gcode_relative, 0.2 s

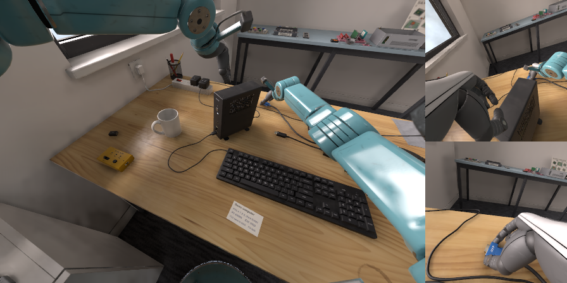R 837 -342 15, 39 33 -86, 65 -76 0, 12, tips 15 31 124, 16 71 125, 6 45 63. L 643 -101 236, -3 -35 -94, -99 15 -2, 2, tips 18 -34 106, 19 -60 108, 7 -43 74. Base. Camera 222 -8 442, 65 -7 -76, -10 -99 0

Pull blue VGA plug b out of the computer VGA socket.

T1 G91 G1 X0.3 Y0.8 Z-0.3 A0.0 B0.0 C0.0 S0.3
T2 G91 G1 X0.0 Y0.0 Z0.0 A0.0 B0.0 C0.0 S1.9
